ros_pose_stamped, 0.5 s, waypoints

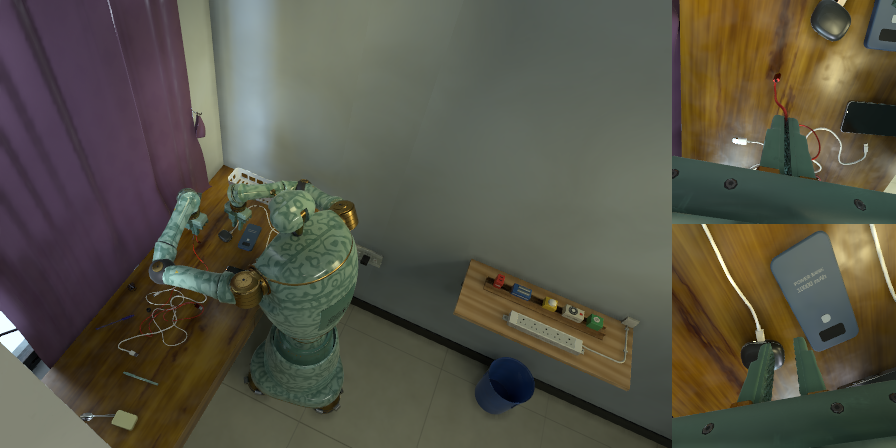R 492 -31 334, -2 8 -100, -97 -24 0, 22. L 524 156 428, -1 -3 -100, -93 -36 2, 2. Base. Camera -570 743 2120, 35 -50 -80, -71 -69 12
right_pose: {position: {x: 0.4922, y: -0.0309, z: 0.3345}, orientation: {x: -0.786, y: 0.617, z: 0.032, w: 0.028}}
right_gripper: {position: 0.0217}
left_pose: {position: {x: 0.5236, y: 0.1558, z: 0.4278}, orientation: {x: 0.826, y: -0.563, z: 0.004, w: 0.013}}
left_gripper: {position: 0.0025}
base: {forward: 0.0000, left: 0.0000, turn_left: 0.000}

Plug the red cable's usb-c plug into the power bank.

right_pose: {position: {x: 0.4921, y: -0.0308, z: 0.3346}, orientation: {x: -0.786, y: 0.617, z: 0.032, w: 0.028}}
left_pose: {position: {x: 0.5423, y: 0.1577, z: 0.3546}, orientation: {x: 0.840, y: -0.543, z: 0.000, w: 0.003}}
left_gripper: {position: 0.0035}
base: {forward: 0.0001, left: 0.0001, turn_left: 0.000}
